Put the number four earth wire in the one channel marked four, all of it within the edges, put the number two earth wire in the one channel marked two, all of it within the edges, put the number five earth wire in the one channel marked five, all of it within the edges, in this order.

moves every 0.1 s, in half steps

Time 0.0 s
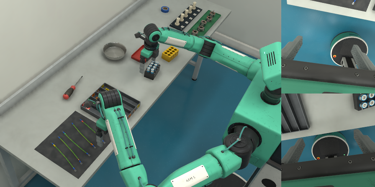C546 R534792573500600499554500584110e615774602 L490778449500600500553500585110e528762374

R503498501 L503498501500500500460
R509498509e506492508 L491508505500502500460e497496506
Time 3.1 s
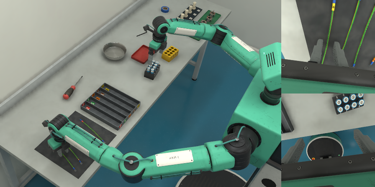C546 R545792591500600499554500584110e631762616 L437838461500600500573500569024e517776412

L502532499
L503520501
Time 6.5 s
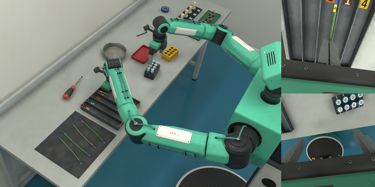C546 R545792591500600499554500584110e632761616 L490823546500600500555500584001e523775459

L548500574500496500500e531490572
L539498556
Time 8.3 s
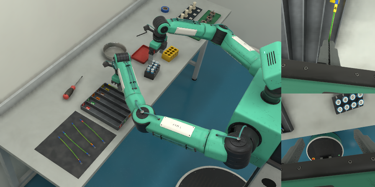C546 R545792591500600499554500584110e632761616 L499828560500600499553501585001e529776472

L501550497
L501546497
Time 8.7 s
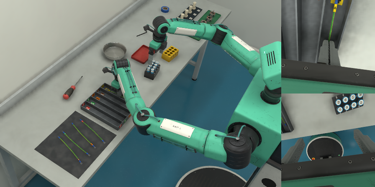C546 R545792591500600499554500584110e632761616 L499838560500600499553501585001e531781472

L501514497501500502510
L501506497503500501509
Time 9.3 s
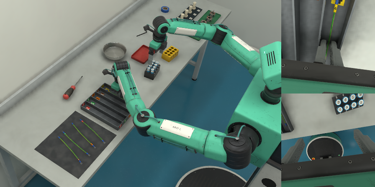C546 R545792591500600499554500584110e632761616 L499840560500600500553500585010e531782472

hold
hold
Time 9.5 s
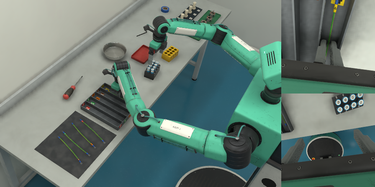C546 R545792591500600499554501584110e632761616 L499840560500600500553500585010e531782472

hold
L504470498
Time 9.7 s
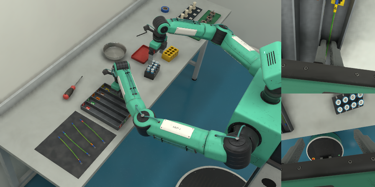C546 R545792591500600499554500584110e632761616 L499840560500600500553500585010e531782472

L502442495
L490428476e481464485
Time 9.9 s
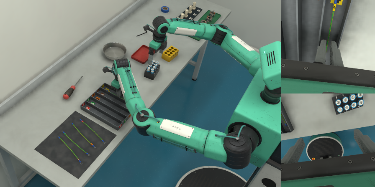C546 R545792591500600499554501584110e632761616 L499834560500600500553500585010e530780471

L478434455
L465460430500504500500
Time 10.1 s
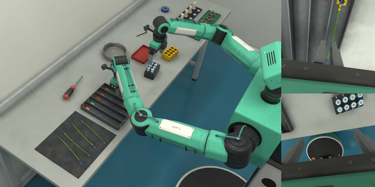C546 R545792591500600499554501584110e632761616 L496827556499600500553500585010e526776467

L457490414499508498514
L453504407499510498500
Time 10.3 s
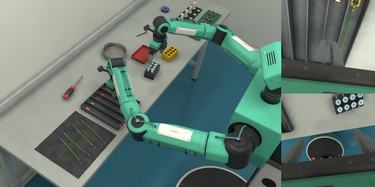C546 R545792591500600499554501584110e632761616 L491826547500600500555500583022e523777459

L456506408500512500500
L456504408500512500500e481500426
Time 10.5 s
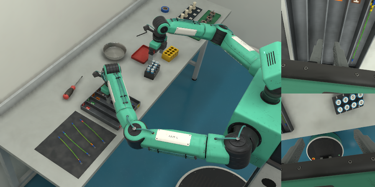C546 R545792591500600499554500584110e632761616 L486827537500600500559500581024e520778449

L455504411500512500500e484494432
L452506410500512500500
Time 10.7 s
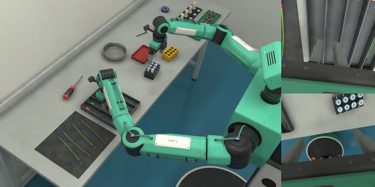C546 R545792591500600499554500584110e632761616 L481827527499600500563500578024e518777441

L454506409500512500500
L457504414500512500500
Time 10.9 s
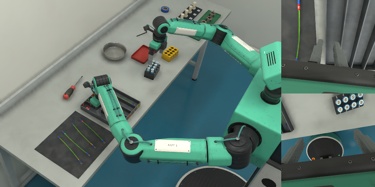C546 R545792591500600499554500584110e632761616 L475828517500600500566500575024e517778433

L461504423500508500500
L470504439500504500500
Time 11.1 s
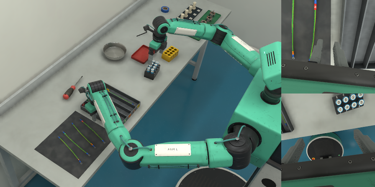C546 R545792591500600499554500584110e632761616 L471829508500600500569500572024e517778426

L479502457
L490500476
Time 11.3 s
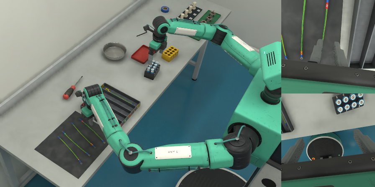C546 R545792591500600499554500584110e632761616 L468829503500600500569500572024e517778423

hold
hold
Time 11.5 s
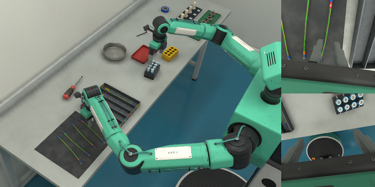C546 R545792591500600499554500584110e631761616 L467830502500600500569500572024e517778422

hold
hold
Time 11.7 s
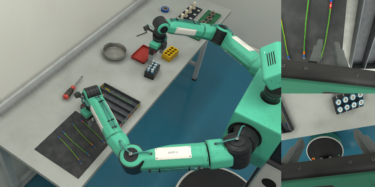C546 R545792591500600499554500584110e631761616 L468830502500600500569500572024e517778422

hold
L503496501
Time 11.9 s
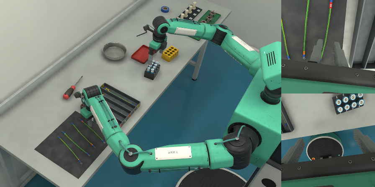C546 R545792591500600499554500584110e631761616 L467830502500600500569500572024e517778422

hold
L503498501
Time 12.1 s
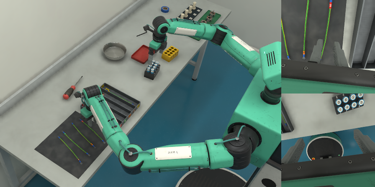C546 R545792591500600499554500584110e631761616 L468829502500600500569500572024e517778422

hold
hold
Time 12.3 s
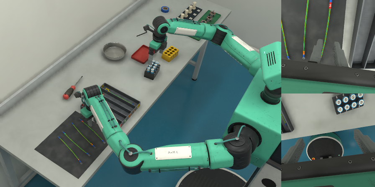C546 R545792591500600499554500584110e631761616 L468829502500600500569500572024e517778422

L500520496
L496544493
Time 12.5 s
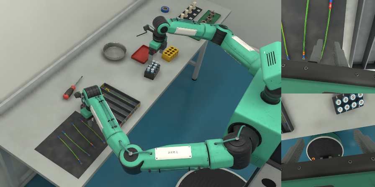C546 R545792591500600499554500584110e631761616 L467831502500600500569500572024e517779422

L497550495
L499540498e503512510
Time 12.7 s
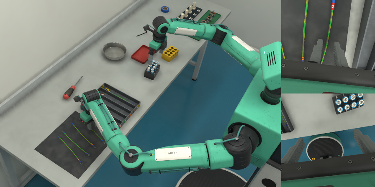C546 R545792591500600499554500584110e632761616 L467837501500600500569500572024e518781423

L504528498
L504516498
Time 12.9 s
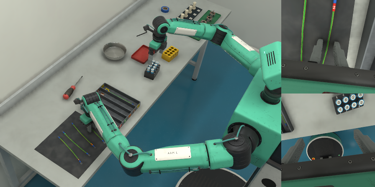C546 R545792591500600499554500584110e631761616 L467841501500600500569500572024e518782423

L502508499
hold
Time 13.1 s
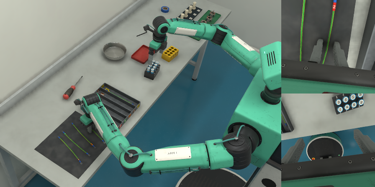C546 R545792591500600499554500584110e632761616 L467842501500600500569500572024e518783423

hold
L502500499500500500476
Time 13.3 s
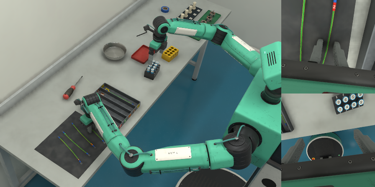C546 R545792591500600499554500584110e631761616 L467842501500600500569500572024e518783423

hold
hold
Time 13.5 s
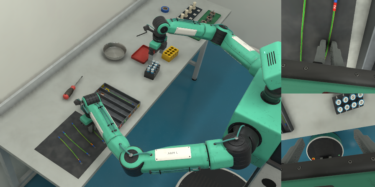C546 R545792591500600499554500584110e631761616 L467842501500600500569500572002e518782423

hold
hold
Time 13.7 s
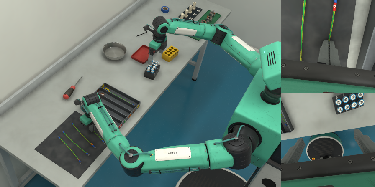C546 R545792591500600499554500584110e631761616 L467842501500600500569500572001e518782423

hold
L503478501
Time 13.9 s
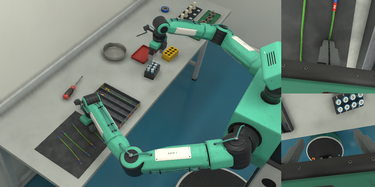C546 R545792591500600499554500584110e631761616 L467841501500600500569500572001e518782423

L503452501
L504424503
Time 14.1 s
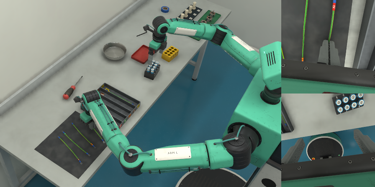C546 R545792591500600499554500584110e631761616 L467835501500600500569500572001e517781422

L507414510
L520428537500490500500
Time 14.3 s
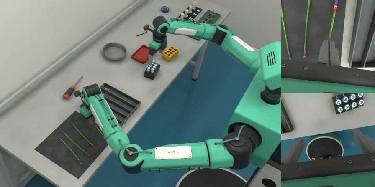C546 R545792591500600499554500584110e632761616 L468826503500600500568500573001e517777423

L531454567500478500500e497480558
L537482578500472500500
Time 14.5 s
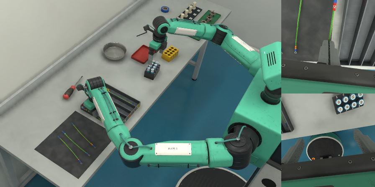C546 R545792591500600499554500584110e632761616 L471822512500600500561500579001e516775428

L535498574500474500500
L529504559500484500500
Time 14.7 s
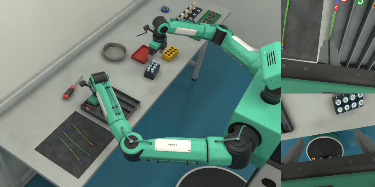C546 R545792591500600499554500584110e631761616 L475823520500600500554500584001e517775435

L523502542
L514500522500500500500
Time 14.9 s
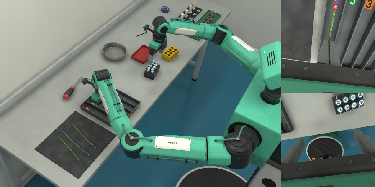C546 R545792591500600499554500584110e631761616 L477823524500600500553500585001e518776439

L506500506
hold
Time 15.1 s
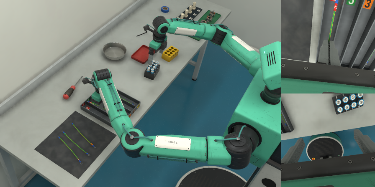C546 R545792591500600499554500584110e631761616 L477823524500600500553500585001e518776440

hold
hold
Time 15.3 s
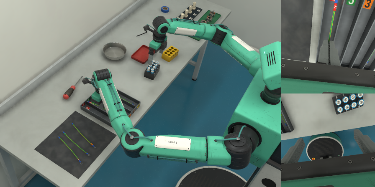C546 R545792591500600499554500584110e632761616 L477823524500600500553500585001e518776440

hold
hold
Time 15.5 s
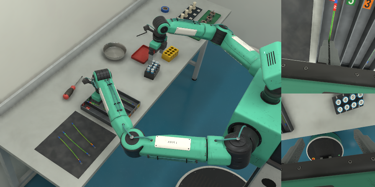C546 R545792591500600499554500584110e632761616 L477823524500600500553500585001e518776440

hold
L498518496
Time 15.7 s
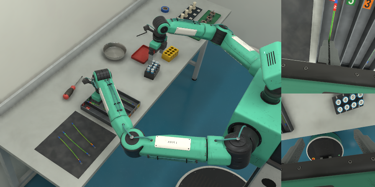C546 R545792591500600499554500584110e632761616 L477824524500600500553500585001e518776440

L494538497500502500500
L497550499
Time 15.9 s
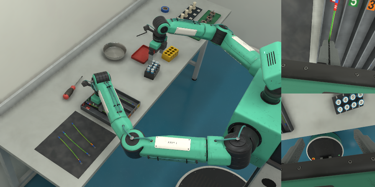C546 R545792591500600499554500584110e632761616 L476829524500600500554500584001e518778440

L500552500
L502546499
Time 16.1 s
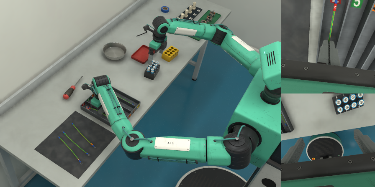C546 R545792591500600499554500584110e631761616 L476835524500600500554500584001e519781441

L503534496e504510507
L503524496
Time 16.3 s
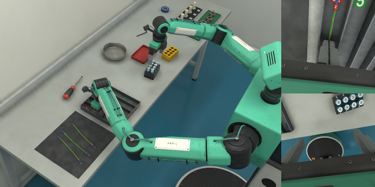C546 R545792591500600499554500584110e631761616 L476839524500600499554500584001e519782441

L501514497500500500510
L502506499500500500508
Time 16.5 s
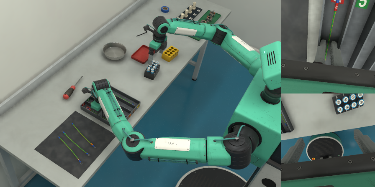C546 R545792591500600499554500584110e632761616 L476840524500600499554500584011e519782441

hold
hold
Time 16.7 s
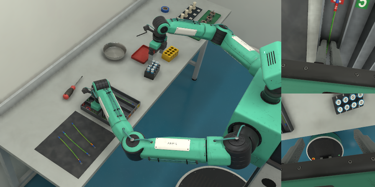C546 R545792591500600499554500584110e632761616 L476840524500600499554500584008e519783441

L502498499
hold
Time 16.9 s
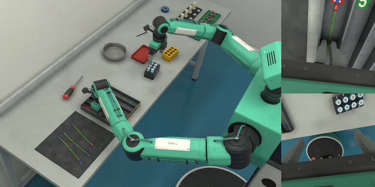C546 R545792591500600499554500584110e632761616 L476840524500600499554500584008e519783441

hold
hold
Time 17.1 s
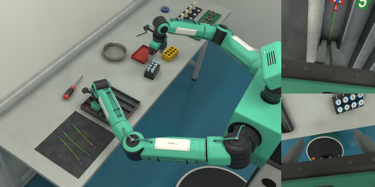C546 R545792591500600499554500584110e632761616 L476840524500600499554500584008e520783441

hold
hold
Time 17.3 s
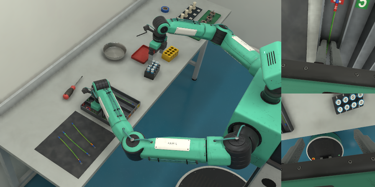C546 R545792591500600499554500584110e632761616 L476840524500600499554500584008e520783441

hold
L502472499
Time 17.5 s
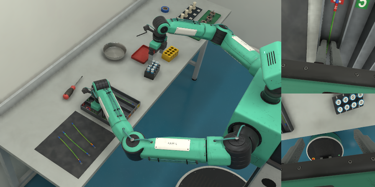C546 R545792591500600499554500584110e632761616 L476840524500600499554501584008e520783441

L501446497
L493432483
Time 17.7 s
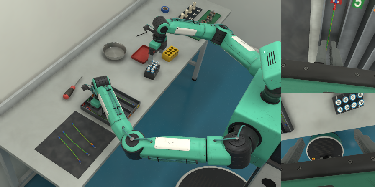C546 R545792591500600499554500584110e632761616 L476833523500600500554500584008e519780440

L483434464
L467458443500502500500
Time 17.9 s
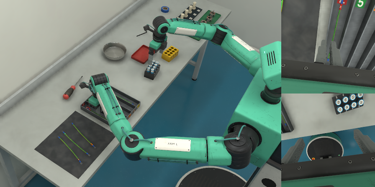C546 R545792591500600499554500584110e632761616 L473826519500600500554500584008e518777437

L456486426500506500516
L452504419500510500500e494494455
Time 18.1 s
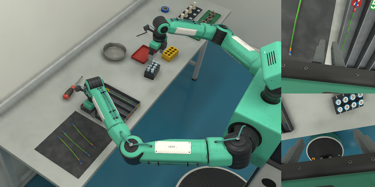C546 R545792591500600499554500584110e632761616 L468826510500600500556500583024e517777432

L450508420500512500500e497492456
L452506419500512500500
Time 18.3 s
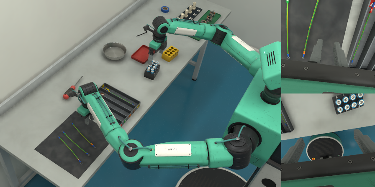C546 R545792591500600499554500584110e632761616 L462827501500600500560500580024e516776426

L453506421500512500500
L456506426500510500500
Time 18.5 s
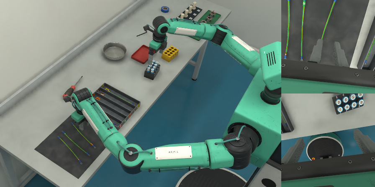C546 R545792591500600499554500584110e632761616 L456828493500600500564500577024e516776421

L460506433500508500500
L470504448
